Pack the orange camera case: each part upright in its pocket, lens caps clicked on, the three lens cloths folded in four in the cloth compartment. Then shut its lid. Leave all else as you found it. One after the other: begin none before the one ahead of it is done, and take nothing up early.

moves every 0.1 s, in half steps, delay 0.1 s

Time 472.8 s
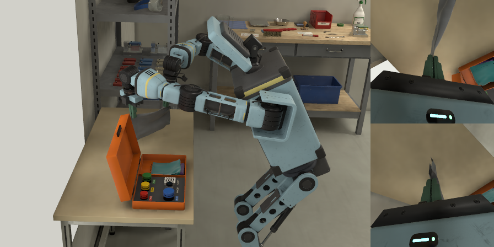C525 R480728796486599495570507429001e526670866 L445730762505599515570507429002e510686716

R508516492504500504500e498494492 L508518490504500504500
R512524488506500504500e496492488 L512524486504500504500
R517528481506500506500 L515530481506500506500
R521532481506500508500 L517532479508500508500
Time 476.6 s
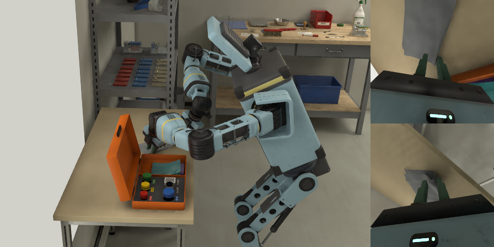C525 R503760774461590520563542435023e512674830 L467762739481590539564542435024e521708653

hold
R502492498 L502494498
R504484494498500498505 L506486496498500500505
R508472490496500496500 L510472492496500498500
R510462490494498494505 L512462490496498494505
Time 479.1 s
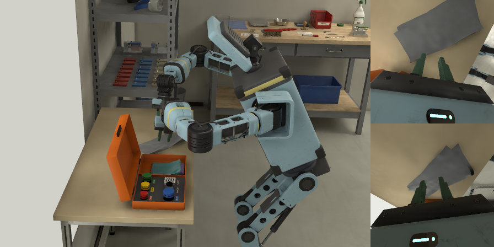C525 R476749781496592462598511516032e521686865 L482751746483592534598511517032e520702654

R478510489496468494500 L507510520506470496500
R480512489498468492503 L505510520508470496503
R482512487498468492500 L505512520508468498500
R484512487498470492500 L503512520508468498503
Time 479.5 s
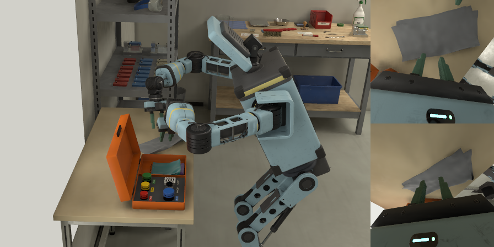C525 R471751779511591460592506539035e516692858 L484753750479591535592506539033e519704656

R484510487498470492500 L501512522508470498500
R486512488500470492500 L499510520508470498500
R490510488500472494500 L499510518508472500500e492504514
R492508488500476494503 L498508514508476500500e494504512
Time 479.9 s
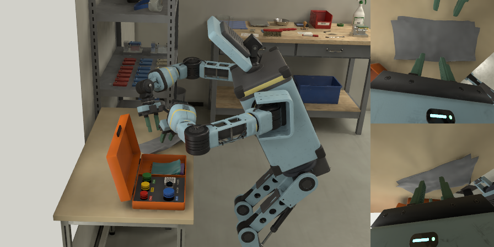C525 R468753776526589463581501559035e512697846 L484755754473590535581502559036e517707660

R496504492500484496500 L498504510504484500500
R498502496500490498500 L498502506502492500500
R498504500 L498502504502496500500
hold
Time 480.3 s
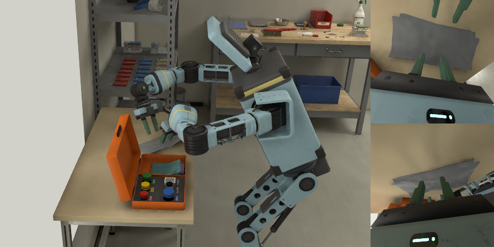C525 R467754774533588467572499569038e510699838 L483756757468588534572499569036e516708662

hold
hold
L504500506
L506502514
L511504526500498500500
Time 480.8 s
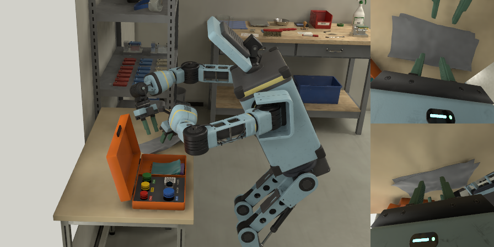C525 R467755774534588467572499570038e510699838 L484757757468588535572498570036e516708662

L513504538
L517504545498496500500
L520506549
L520508549500496502500
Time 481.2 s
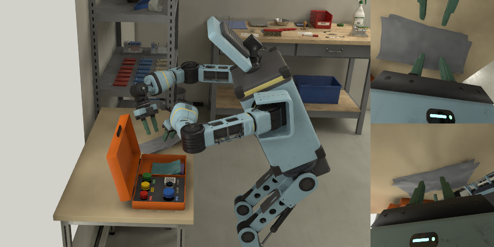C525 R467755774533588467572499570038e510699838 L486757765468588534571499571036e513709669

L517510545
L513514540500496500500
L507516536
L505518530500498500500
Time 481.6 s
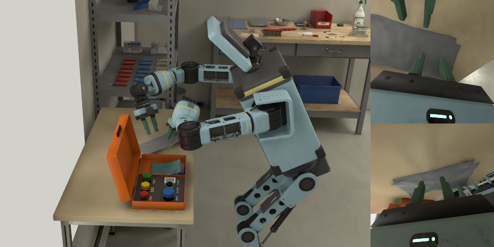C525 R467755774533588467572499570038e510699838 L490760775467588533569499573036e511712679

L505518522
L502516512500498500500
L500512504
L500508500
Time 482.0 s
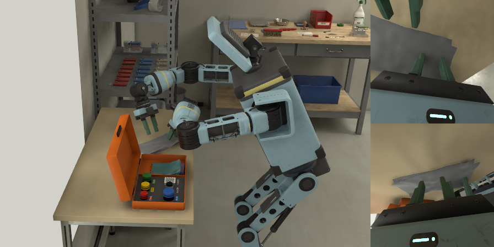C525 R467755774533588467572499570038e510699838 L491763780466589532568499574036e510714684

hold
L500502500
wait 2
L502502498
L504502498500502500500
L508502498500504500500e500494494
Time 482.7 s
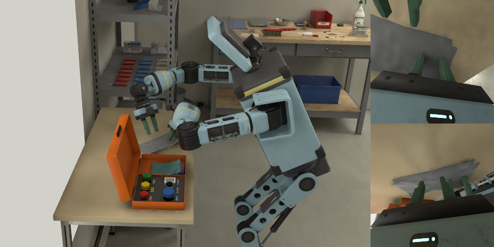C525 R467755774533588467572499570038e510699838 L491764780466588532567499574036e510715684

L512502496500506500500
L514502494500506500500
L516502493500506500500
L516502493500506500500
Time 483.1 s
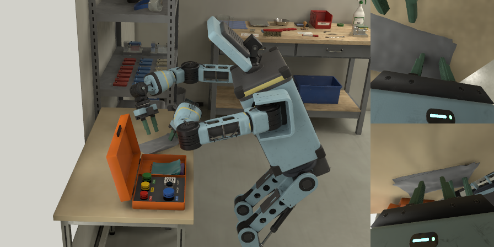C525 R467755774533588467572499570038e510699838 L493764779467588534570499571036e510714682

L516502493500508500500
L514502494
L514502494498506498500
L510502496
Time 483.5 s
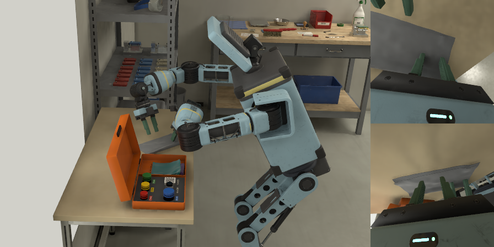C525 R467755774533588467572499570038e510699838 L496764777468588535573499568036e511714680

L506502498500504500500
L504502498500502500500
hold
hold
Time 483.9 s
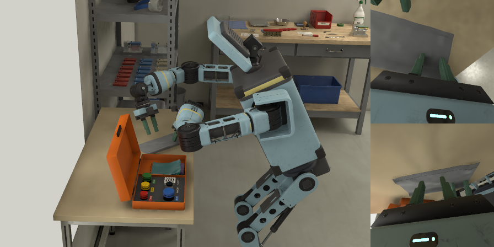C525 R467755774533588467572499570038e510699838 L497764777469588536575499566036e511714679

hold
L500498500
R502502500 L500492498
R504506498500502500500 L500482496
R506508498 L496476490
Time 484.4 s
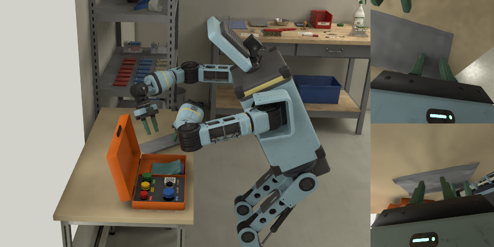C525 R467755774533588467572499569038e510699838 L498763776470588536575499566036e511714679

R506508498500504500500 L489480474
R506510498 L483488457500502500500
R506512496500502500500 L476494449
R508510496500504500500 L476496449e514488448
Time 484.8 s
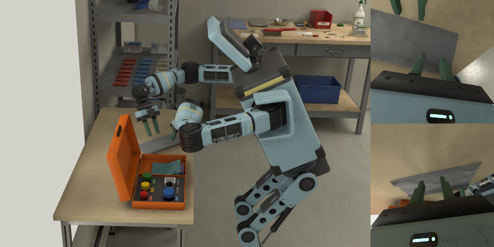C525 R468757774533588466573499568038e511700840 L495759770470588536575499566036e512711674

R508510498 L476498451e516490449
R506510500500504500500 L476500453500502500500e518494453
R506508496 L481510463e515498465
R506508496500502500500 L485516474
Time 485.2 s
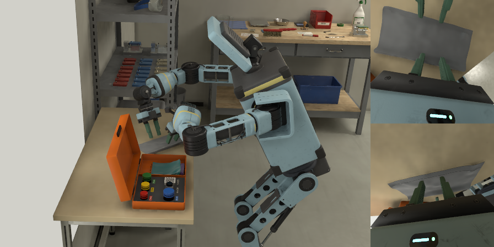C525 R470759773531588465575499566038e511701841 L490759759470588536576499565036e516710663

R504506498 L492514486
R502504500 L496508492
L498504496
L498502498
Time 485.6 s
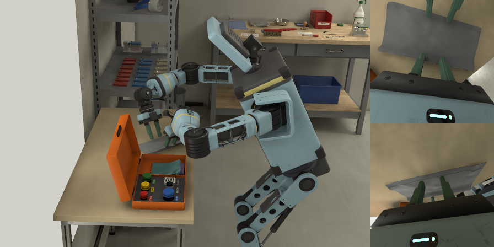C525 R470760773531588465576499565038e511702842 L488762756470588536576499565036e518710660

hold
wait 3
R500502500 L498502502
R500504502e500494500 L496504504
R498506502 L496506506
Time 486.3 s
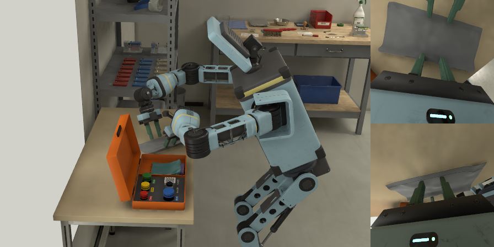C525 R470761773531588465576499565038e511702842 L488762757470588536576499565036e518710660

R498506502 L498508504
R500508500 L500508500
R500506500 L500508500
R500506500 L500506500
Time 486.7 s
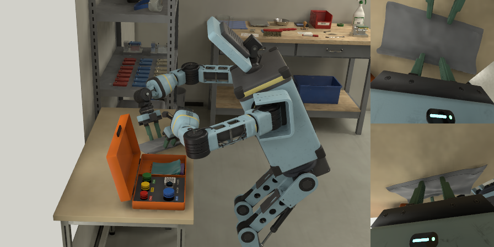C525 R470762773531588465576499565038e511702842 L487763757470588536576499565036e517711661

L500504500
R500504500500502500497 L500502500
hold
hold
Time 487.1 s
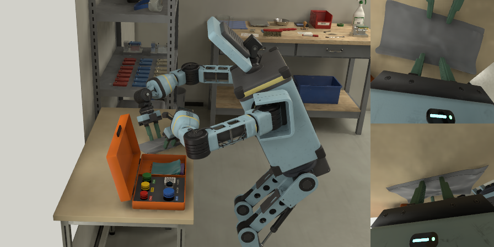C525 R470762773531588465576499565035e511702842 L487764757470588536576499565036e517712661

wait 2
R504504502500500498497 L502502502500500498496
R504504504500500498493 L502502502500500498493
R506504506 L504502504
R506504506502498500496 L504502504500500500495
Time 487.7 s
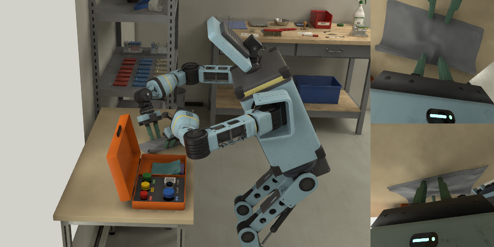C525 R470762773531588464576499565028e511702842 L488764757471588537576498565029e517712661

L504502504
R504504504502500500495 L504502504500500500496
R506504506 L504502504
R506504506500500498496 L504502504500500500496
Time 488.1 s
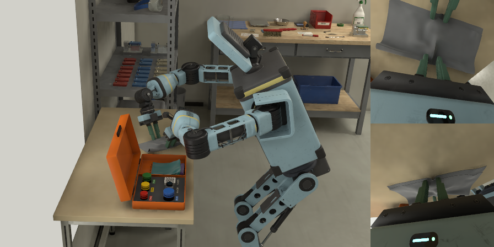C525 R471762774531588465576499565020e511702843 L488764758470588536576499565020e517712661

R506504506 L504502506
R504504506502500498496 L504502504500500500496
R504504506 L504502504
R504504504500500500495 L504502504500500500495
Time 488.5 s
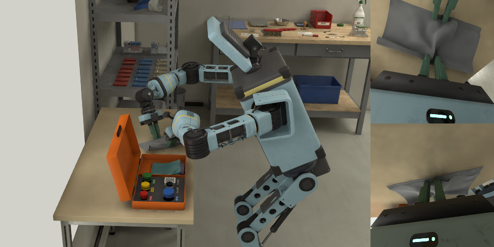C525 R472762774531588465576499565013e512702844 L489764759470588536576499565013e517712662

R506504506 L506502506
R506504506500500500497 L506502506500502500497
R506504506 L506502506
R506504506502500498497 L506502504
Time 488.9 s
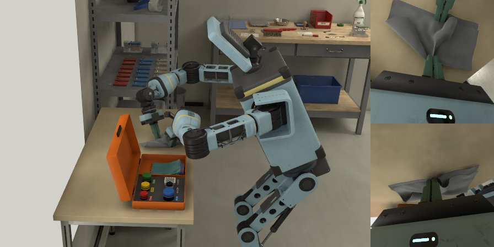C525 R473762775531588464576500565001e512702846 L490764759470588537576499565002e517712662

hold
L502502502500500498497
hold
hold
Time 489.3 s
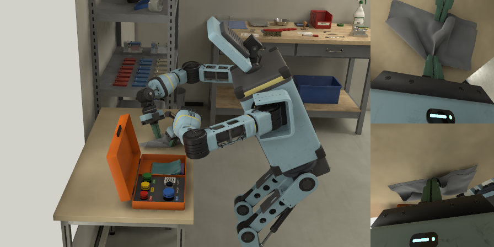C525 R473762775531588465576499565001e512702846 L490764760470588537576499565002e517712663

hold
R502502504
R502498504 L502498500498500500500
R500492502 L502492500
R498486500500500502500 L502486502
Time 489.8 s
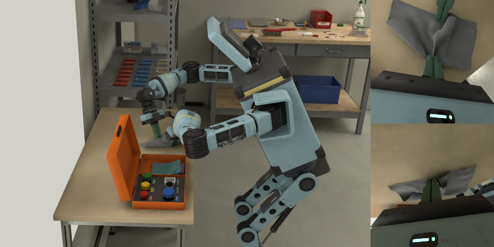C525 R474762776532588465576499565001e512701847 L491764760470588536576499565002e517712663

R498480500 L500480500
R500478502 L500478500
R500476500500502500500 L498476500500500502500
R498474500498502500500 L498472498500502502500
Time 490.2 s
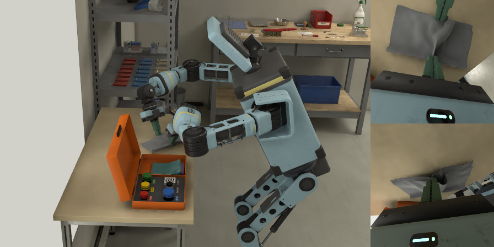C525 R474758776531588465576499565001e512699847 L491760760470588536576499565002e516710663

R498468498498502502500 L498468496498502502500
R498464498500504502500 L498464496498504502500
R496458498500504502500 L496458496
R496456498498506502500 L494456494498504500500e500470492
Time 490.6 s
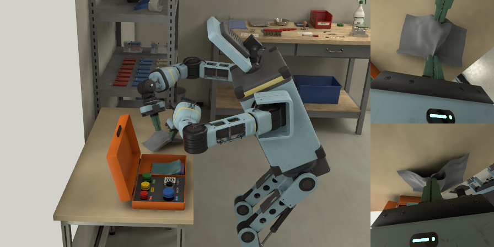C525 R473751775529588463577501563001e513696849 L490752759469588536577501563002e516707663

R496454498498506502500 L494454492498506500500e500466494
R496454498498506502500 L494454494498506502500e500468496
R496452496498506502500 L494454494498506502500
R496450496498506502500 L494452494498506502500
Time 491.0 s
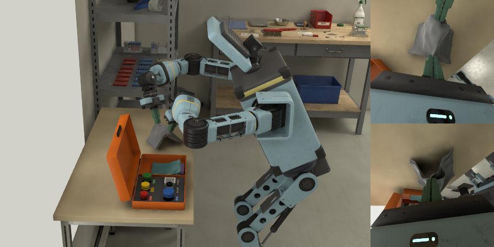C525 R472741775526588461580503560001e513692850 L489743758470588536580503560002e516700661

R496454498 L494452492498506502500
R496454498500504502500e504472500 L494452492498506502500
R496458498500506502500e504470500 L496460494498506500500
R496464498498506502500 L496464496
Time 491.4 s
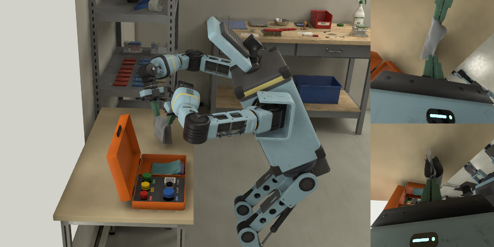C525 R472731774524588459582505557001e514686850 L487732757470588536582505557002e516695661

R496478500 L498476496500502500500
R496486500500502500500 L498486498500502502500
R498494500 L498494498
hold
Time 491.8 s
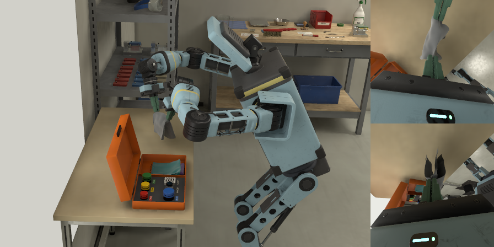C525 R471726774522588458583505555001e514683850 L487728756470588537583505555002e516692660

hold
hold
hold
hold
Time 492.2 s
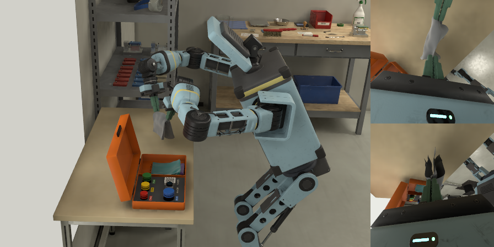C525 R471726774522588458583505555001e514683850 L487728756470588537583505555002e516692660

hold
hold
hold
hold
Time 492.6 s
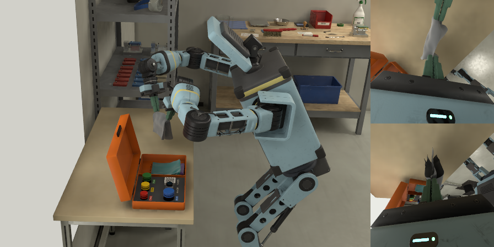C525 R471726774522588458583505555001e514683850 L487728756470588537583505555002e516692660

hold
hold
hold
R500496496500502500500 L500496494498502500500
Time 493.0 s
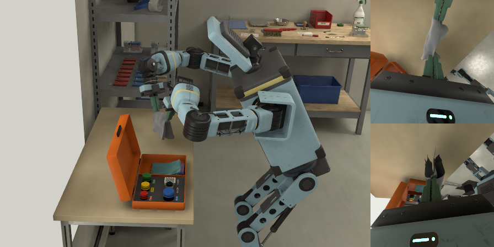C525 R471726774522588458583505555001e514683850 L487728756470588537583505555002e516692660

R500492492500504502500 L498494488498504500500
R499486484500508502500 L495488480500508500500
R499482478498512502500 L493482470500514502500
R499478470498516504500 L489478460498516502500
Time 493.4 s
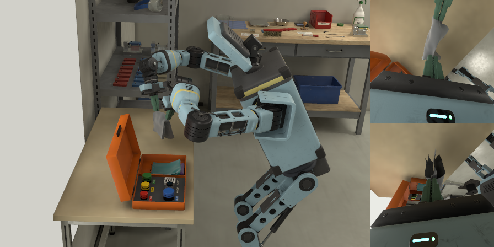C525 R471724771520588457585506552001e514682850 L486726753471588538586506551002e518692658

R501476464498518504500 L487476454498518502500
R501480460498520504500 L486480450498520502500
R501486456500520504500 L488486448496520504500
R500490454500518504500 L488490448496518504500
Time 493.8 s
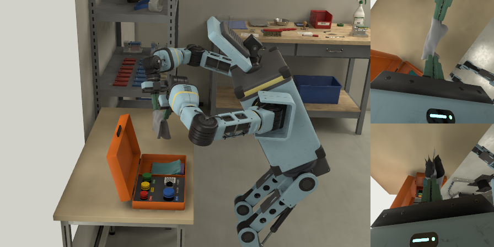C525 R472720764512588453591509539001e515679849 L483721743474588540592509539002e522692651

R500494452498518506500 L488494446498516504500
R500496452498518506500 L486496446498516504500e529502463
R500498452498518504500e499480474 L486498444498518504500e529502467
R502498450500516504500 L488498446498518504500e529506467
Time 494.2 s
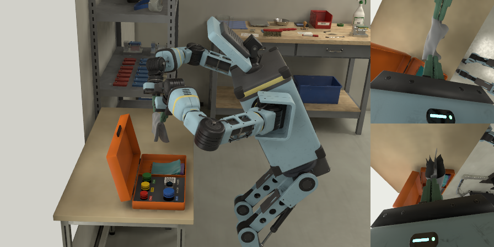C525 R472718753502587452596512527001e514676844 L480720732476588542595513527002e528693643

R500498450500516506500 L488498446498516504500e527506471
R500500448500518506500 L486498444498516504500e527508471
R498500448498516506500 L486498444500516504500e527508473
R496500448498514506500 L486500444498514506500e527506475
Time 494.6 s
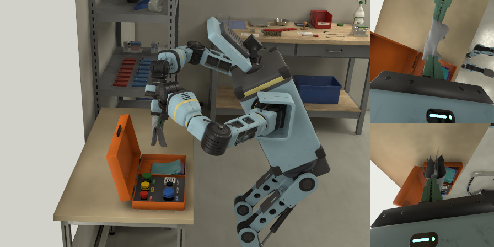C525 R472718744495587452597515516001e514672837 L478720721479587544597516516002e534694637

R492500448500512508500 L484500446498510508500
R492504448500510508500 L484504446498508506500
R490506448500508508500 L484506446500508506500
R488504448500506508500 L482504447500508508500
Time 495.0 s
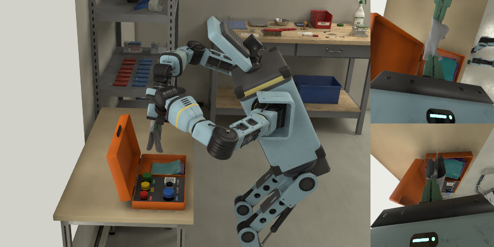C525 R471718731485586452598521507001e514670828 L474720708478586545598521507002e539695632

R488504448500506510500 L482504447498506508500
R486506448500506510500 L484506446498506508500
R486506448500506508500 L484506446500506508500
R489504454500506508500 L484504452500506508500
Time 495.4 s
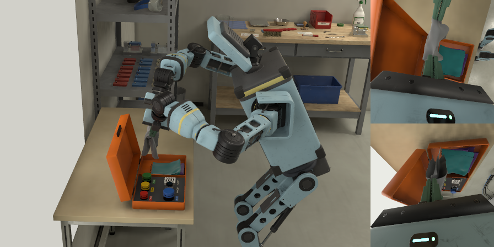C525 R469720719478585453596527503001e514670816 L471721697475585546596527502002e545697629

R491504462500506508500 L487504460498504506500
R493502474 L491502474498502504500
R495502484 L495502484
R498500494500500502500 L498502492500500502500
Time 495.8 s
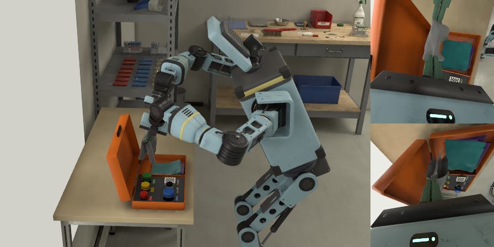C525 R467720712473584454595530500001e515670807 L468722689473584547595530500002e548698627

hold
hold
hold
hold
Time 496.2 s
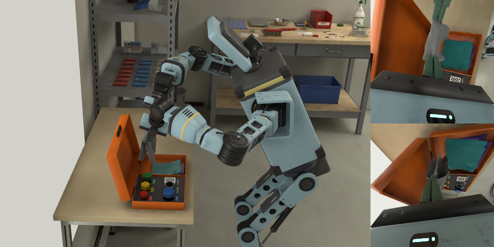C525 R467720711473584453595531500001e515671807 L468722689473584547595531500002e548698626

R500500500
hold
hold
R500504502 L498504500
R498510502 L498508500
